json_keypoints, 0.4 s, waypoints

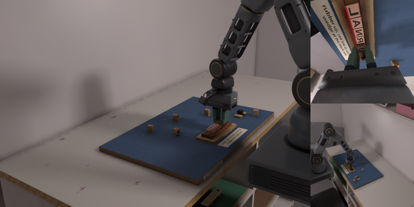R 388 -79 64, 1 0 -100, 100 0 1, 19. Base. Camera -130 997 546, 57 -75 -33, -81 -59 -3
{"arm": {"points": [386.8, -79.5, 183.7, 368.4, -79.2, 63.6, 407.1, -79.2, 63.9]}, "base": [0.0, 0.0, 0.000]}

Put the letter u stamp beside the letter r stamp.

{"arm": {"points": [387.0, -78.4, 175.3, 378.1, -78.1, 55.2, 398.1, -78.0, 55.4]}, "base": [0.1, 0.0, 0.000]}
